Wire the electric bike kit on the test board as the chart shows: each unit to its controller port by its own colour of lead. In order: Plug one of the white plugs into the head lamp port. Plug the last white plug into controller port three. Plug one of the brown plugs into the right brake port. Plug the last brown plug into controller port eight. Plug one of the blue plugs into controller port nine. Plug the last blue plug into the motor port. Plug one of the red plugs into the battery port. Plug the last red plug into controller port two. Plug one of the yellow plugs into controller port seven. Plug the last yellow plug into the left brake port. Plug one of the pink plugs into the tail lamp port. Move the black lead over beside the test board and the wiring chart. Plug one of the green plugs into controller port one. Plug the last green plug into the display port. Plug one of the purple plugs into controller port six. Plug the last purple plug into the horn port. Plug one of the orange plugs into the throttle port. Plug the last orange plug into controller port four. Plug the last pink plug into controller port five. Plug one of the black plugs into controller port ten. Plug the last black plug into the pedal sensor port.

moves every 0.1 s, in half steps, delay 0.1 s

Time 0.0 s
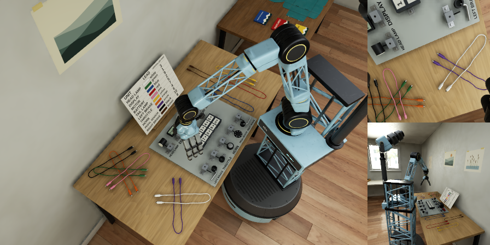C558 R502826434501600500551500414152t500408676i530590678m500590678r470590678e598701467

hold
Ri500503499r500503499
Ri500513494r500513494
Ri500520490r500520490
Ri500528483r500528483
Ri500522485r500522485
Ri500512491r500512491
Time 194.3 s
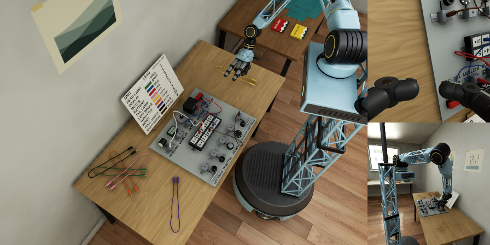C558 R591863568486586450435454440023t500476658i530625657m500522660r470625657e665708608

R568516603492468471500e468522501
R564534597496468469500e436538501
R550566581500468466500e404564497
R538598561503470463500
R525610542505472464500
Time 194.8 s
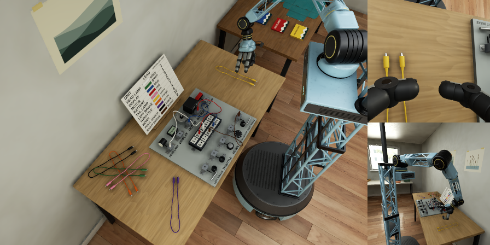C558 R610873593522581446444466425023t500476658i530625657m500522660r470625657e657717608

R518606534508474468500
R514584525509480475500
R511560517508486484500e440564477
R506534510507492490500e469534486
R501514503505496496500
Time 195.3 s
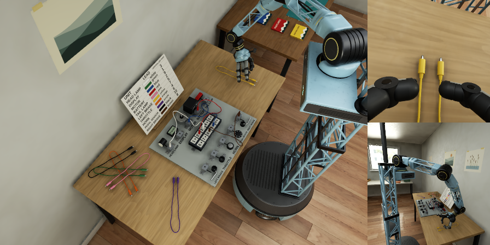C558 R615895600548575455451480415023t500476658i530625657m500522660r470625657e634742602

hold
hold
hold
hold
R511512492
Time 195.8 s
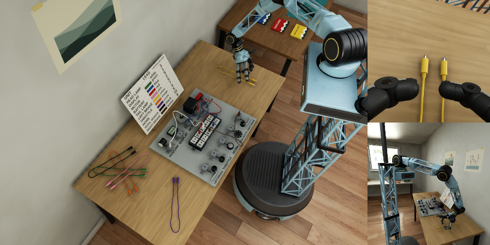C558 R615895601549575456452482414023t500476658i530625657m500522660r470625657e632743601

R522526484
R529540479499502502500
R528544481
R521540486500502500500
R511532492
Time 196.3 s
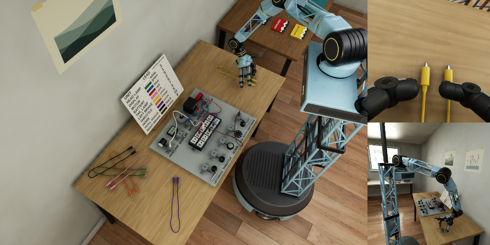C558 R621904596549575455451481415023t500476658i530625657m500522660r470625657e634748601

R503524499
R500518500
R500510500
hold
Rt500499501
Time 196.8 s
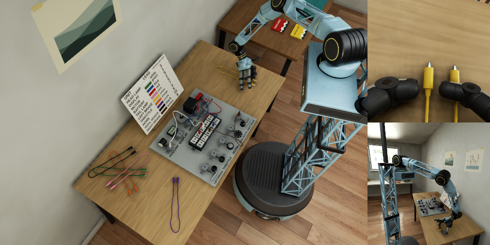C558 R622909596549575455451481415022t500477657i530625657m500522660r470625657e634754599

hold
Rt500500501m500499500
Rt500504501m500495500
hold
Rm500495500
Rt500503500m500495500
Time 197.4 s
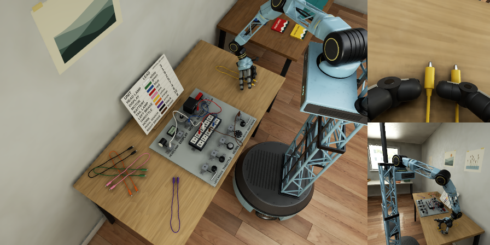C558 R622909596549575456451482415016t500480657i530625657m500518660r470625657e634753599

Rt500503500m500495500
Rt500503500m500495500
Rt500503500m500495500
Rt500504500m500500501
Rm500502500
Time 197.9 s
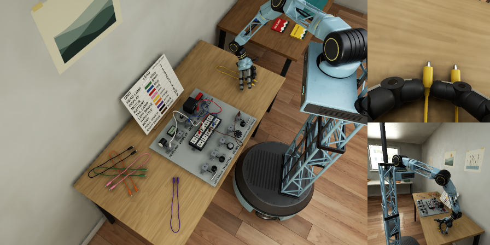C558 R622909596549575456451482415006t500483657i530625657m500512660r470625657e634754599

Rt500504498i500497503m500491495r500497503
Rt500508494i500493506m500481488r500493506
R499498497t500512492i500493506m500474483r500493506
R500484500i500492506r500492506
R500466500i500492506m500477485r500492506
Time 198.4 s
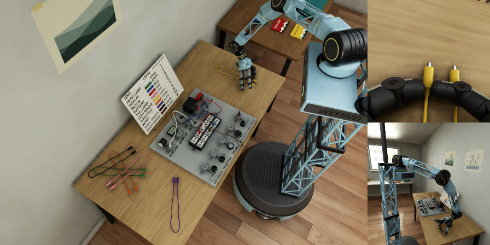C558 R622909596549575455451481415005t500483658i530618662m500512660r470619662e634754599

R500442500t500510494i500492506m500482490r500492506e516442517
R501430498t500507495i500492505m500487493r500492505
R500434500t500508495i500492505r500492505
R500452500t500509494i500492505m500484491r500492505
R500476500t500511493i500492505m500482489r500492505
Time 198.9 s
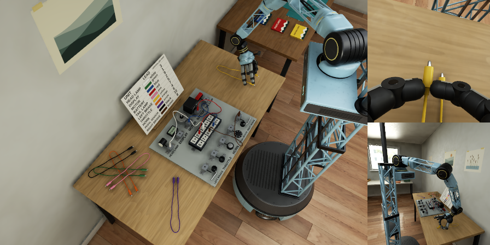C558 R622893596548576456451481415005t500483658i530606670m500512660r470607670e636739603

R500492500i500492504m500483490r500492504
Rt500507496m500488493
Rr500496502
Ri500497501r500496501
Ri500497501
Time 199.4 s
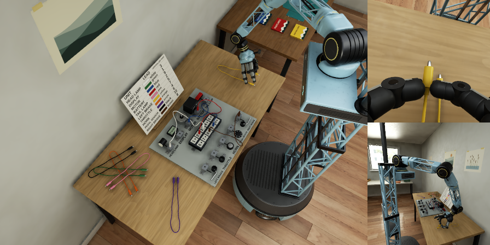C558 R622892596548575455451481415005t500483658i530597675m500511660r470597675e636737604

R496490495502504501500
R491472486507508504500
R483448476514512507500e529426513
R477424463520518508500t500508495m500487492e544400516
R471406456526522511500t500510494m500485491r500501500e551384511
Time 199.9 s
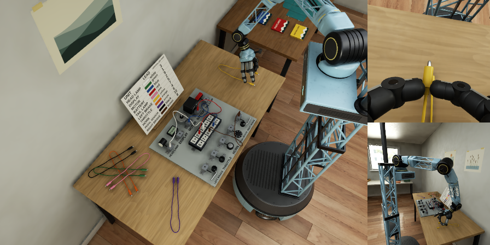C558 R619884592543580458446486417005t500483658i530594676m500511660r470594676e639728605

R468398449528524510500t500511493m500482489e566392507
R466396448528524510500t500513491m500479486e561398500
R467400451527522509500t500515490m500477484e518392487
R467406451526520507500m500476483e478380473
R460412443527520505500e444380460
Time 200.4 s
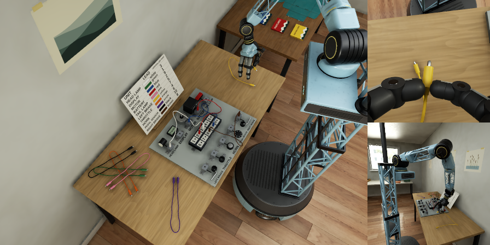C558 R610858580528593475430502428005t500483658i530594676m500511660r470595676e650698605

R456420437529520504500e421384448
R454442433528518503500
R450470431522514500500
R448486430521512499500e385468440
R446492431523512499500e384480437
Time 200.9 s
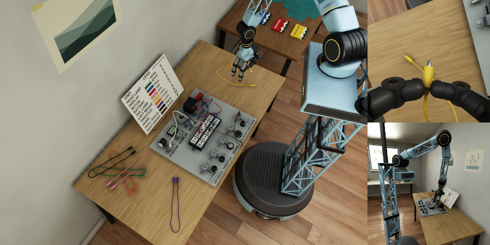C558 R597843563524597495420516443005t500483658i530594676m500511660r470595676e627671591

R448496427523512499500e387494436
R448498427522512498500e393504437
R445500424522512498500e394510431
R439500418525512500500e391516423
R433500408526512502500e394520418
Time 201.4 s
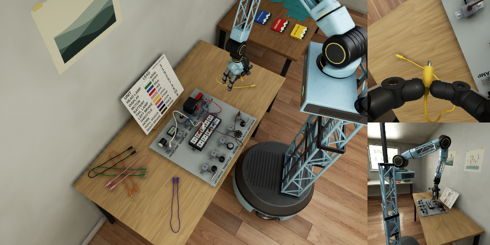C558 R583842545526596513414529457005t500483658i530594676m500511660r470595676e597669574

R428500399523512508500e401520412
R429500395522514514500e408518404
R428500392522514518500e412518400
R428502392523516521500e417524396
R429508393523516521500e421534389
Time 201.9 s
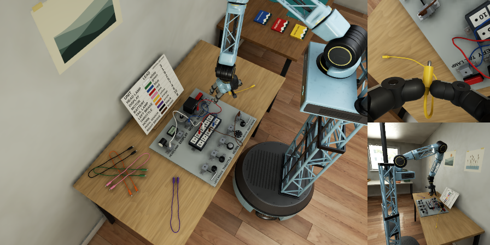C558 R563842518519593531407527476005t500483658i530594676m500511660r470595676e570674550

R435520400524516519500e423546383
R442538413526518516500e426566382
R448554423528518515500e431584382
R449570428529520513500e437602375
R451580429532522512500e446616366
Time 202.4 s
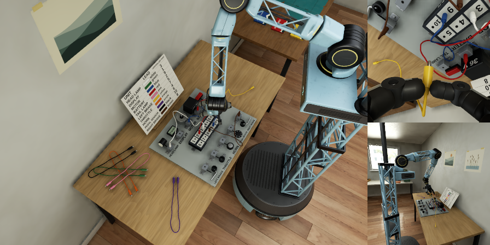C558 R546851495512585551401516497005t500483658i530594676m500511660r470595676e550689520

R454586433533520510500e459626370
R455588438529518509500e474630378
R463590449526516507500
R476594467518512505500e500620428
R488592485e505604460
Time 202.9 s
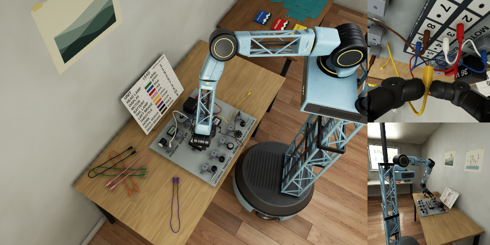C558 R534874479518570569402507519005t500483658i530594676m500511660r470595676e540722488

R495570497502500501500t500516489m500476484e507570479
R499542502e505538487
R501520503e502516496
Rt500515489m500477485r500499500e500502504
R501500503t500512491i500498501m500482489r500497501
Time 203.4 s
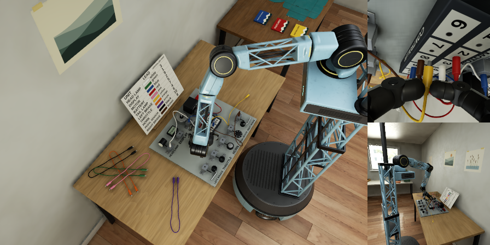C558 R533888478519568571402506521005t500483658i530594676m500511660r470595676e541739481

R501500503499500502500t500509494i500496502m500488493r500496502
Rt500508495i500498501m500489494r500498501
R500500500r500501500
R500502500503500499500i500502499
R498510499510500498500
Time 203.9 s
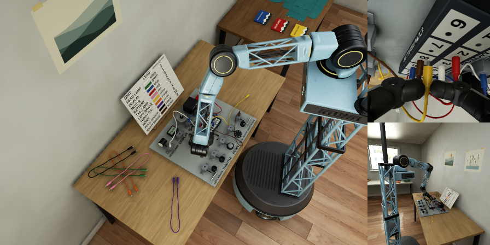C558 R533888478518568571402505520005t500483658i530592678m500512661r470592677e541739482

R499518497515500497500
R499520497514498498500t500508495i500501499m500488493r500501499
R498516499509498500500t500507495
R500514500504500500500
R502514501i500501500
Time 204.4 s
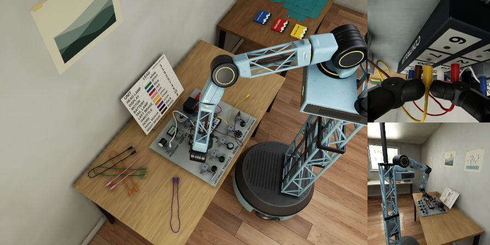C558 R533892478519561577402505521005t500483658i530594676m500512661r470594676e543747474

R500516500
R500518500t500509494m500486492
R502522501t500511493m500484490
R503520499t500512493m500481489
Rt500513492m500479487
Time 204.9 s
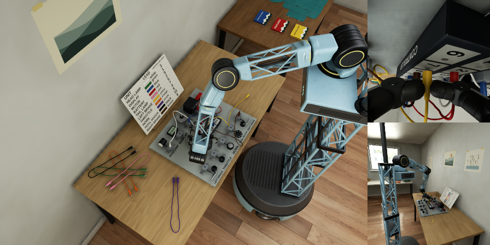C558 R533895478519560577402504521005t500483658i530597675m500512661r470594676e544751473

Rt500515491m500477485
R503510499t500516490m500476483
hold
hold
hold
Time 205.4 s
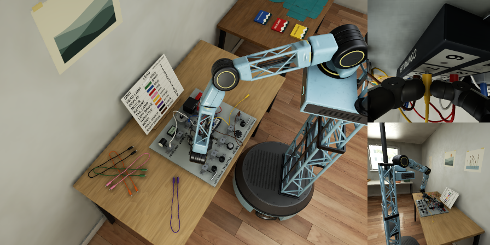C558 R533896478519561577402502522005t500483658i530598675m500511661r470594676e544751473

hold
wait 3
R503506499498498495500t500512492i500497501m500480487
R503504499493498496500t500505498i500499501m500492496e498496521
R503496504478498502500t500499500i500500501m500500501
R505488507462498507500i500500501m500501500
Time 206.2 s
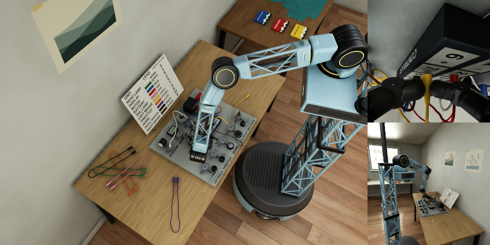C558 R533896478518567573402502522005t500483658i530599674m500511661r470594676e543747478

R505478512453498512500t500499500i500499500e485406612
R505474512452500513500t500498500m500502500e493412621
R504482509469502508500t500497500i500502499m500504500r500502499
R503494504487502502500t500493500i500509495m500508499r500510495
Rt500495500i500516490r500520489
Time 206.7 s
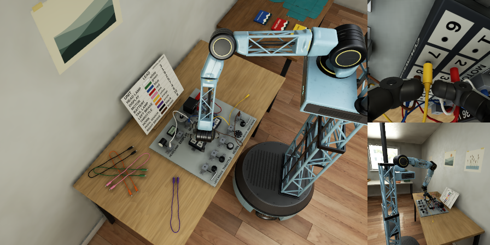C558 R534892480510586550402500521011t500481658i530599674m500514661r470595676e541731498

Rt500498500i500516490
Rt500505500i500519486m500497500r500521485
R503500504498500499500t500507500m500495500
R501500503m500495500
R501500503t500504500m500495500
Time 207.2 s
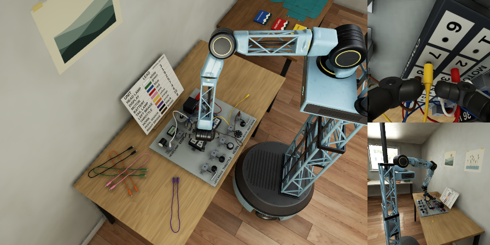C558 R534892480511586549402500521011t500482658i530623658m500516660r470623658e541731499

Rt500503500m500495500
Rt500503500m500495500
Rt500501500m500498500
Rt500504497i500498502m500491495r500497503
Rt500510493i500495505m500482488r500495505
Rt500515490i500493506m500475483r500493506
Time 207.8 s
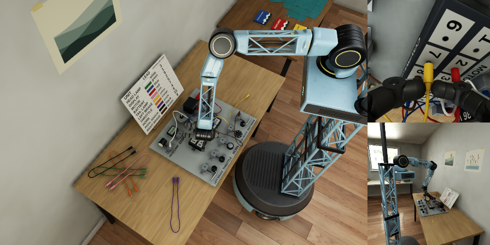C558 R534892480511587549402500521005t500484659i530624657m500513661r470624657e541731500

Ri500492506m500476483r500492506
R500504500t500516490i500492506m500474483r500492506
R500508500i500492506r500492506
R501512498i500492505r500492505
R499518497i500492505r500492505
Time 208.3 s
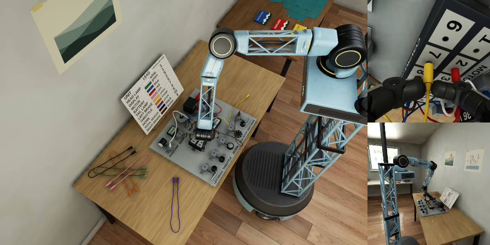C558 R534892480511586549402500521005t500484658i530613666m500513661r470613666e541731499

R499520497i500492505r500492505
R500520496i500492505r500492505
R500514496499500502500i500492504r500492504
R500514496
hold
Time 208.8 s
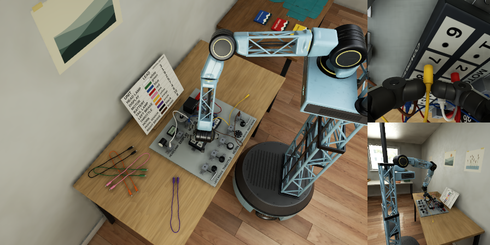C558 R534894480510587549402500521005t500484658i530601674m500513660r470600674e541732498

Ri500496501r500496501
hold
hold
R500508496t500508495i500501500m500486492r500501500
R500504496t500501500i500502499m500499500r500502499
R499502497t500499500m500501500
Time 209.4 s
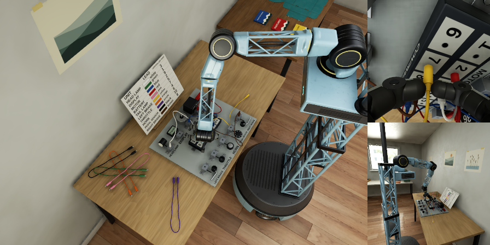C558 R534894479510587549402500521005t500484658i530595676m500513661r470595676e541732498

Rt500499500
Rt500498500i500501500m500501500r500501500
Rt500498500m500502500
Rt500494500i500502499m500506500r500502499
Rt500493500i500513493m500508500r500514493
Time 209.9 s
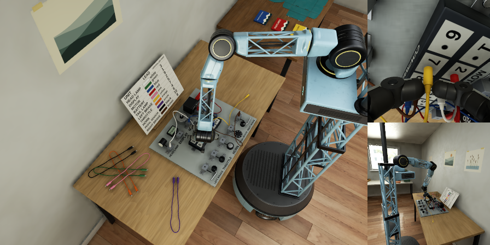C558 R533894479510587549402500521009t500482658i530597675m500515661r470597675e541732498

Rt500496500i500520488m500505500r500520488
Ri500519488r500519488
Rt500501500i500515489m500499500r500514490
Rt500498500i500509493m500502500r500509493
Ri500506495r500506495
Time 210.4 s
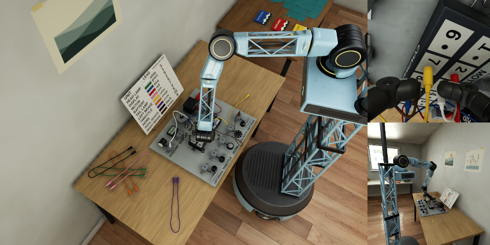C558 R534894479510587549402500521019t500478658i530620661m500520661r470620661e541732498

hold
Rt500499500
R501486494i500501499
R498468487m500500499
R497440485494496495500e500452522
R500414487487492486500e503430551
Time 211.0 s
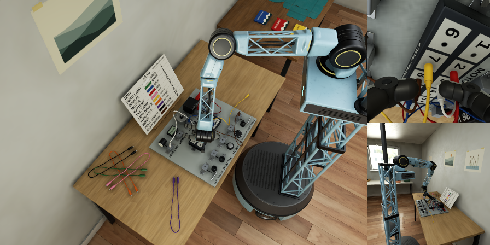C558 R533891478510587549402500521023t500476658i530624657m500522661r470624657e541729497

R503398499476488476500
R508394511467486467500e527424618
R510398519464484461500e538446635
R511400526464486456500e543468629
R515406528465486455500e544482614
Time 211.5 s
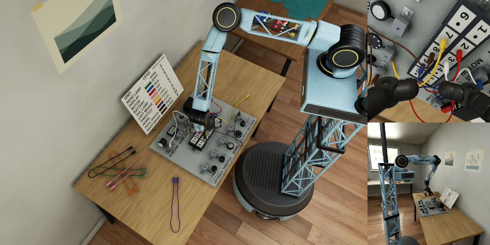C558 R535866477525592530403524506023t500476658i530624657m500522660r470624657e546710521

R533428549467474465500e549488609
R559460574466458475500e557488611
R576496592468448488500e562494609
R581522599469444499500e566496602
R582532597470442502500e573498602
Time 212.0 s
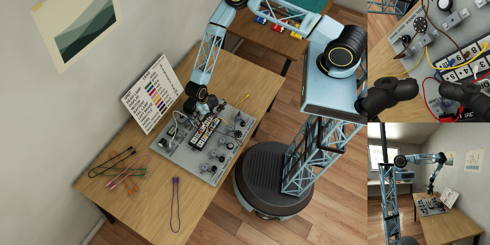C558 R547851492542590514417544466023t500476658i530624657m500522660r470624657e561705550

R582530597469440499500e578500597
R583524600468440497500e584502594
R582522602470440493500e587500588
R581520596472442488500e577502572
R576518592474442484500e569504558
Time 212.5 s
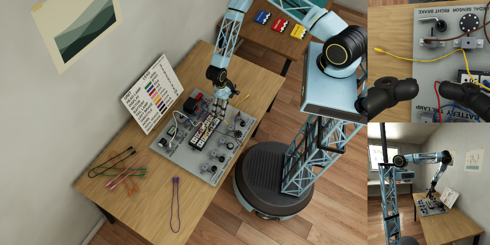C558 R569858518537593508452526417023t500476658i530624657m500522660r470624657e583705576

R571520589478442482500e556512545
R571524584479442480500
R564538576481442476500
R553558564484440474500e487554495
R542582549490438472500
